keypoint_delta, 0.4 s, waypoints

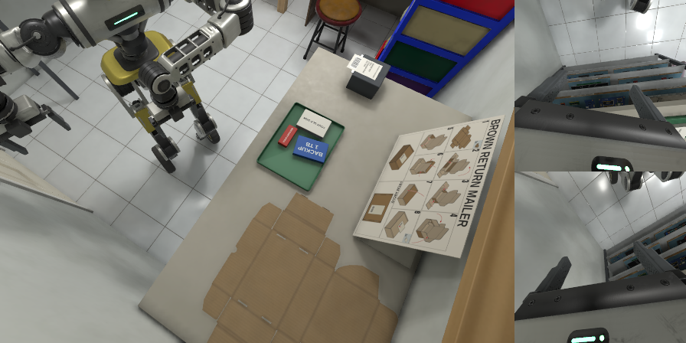R -568 629 332, 0 100 0, 79 0 61, 110. L -239 717 431, 0 100 0, 79 0 61, 110. Base. Camera 1702, 1 94 35, 100 -1 0

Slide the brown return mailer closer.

R501500499500500501500500501 L501500500500500500500500500 B540500509
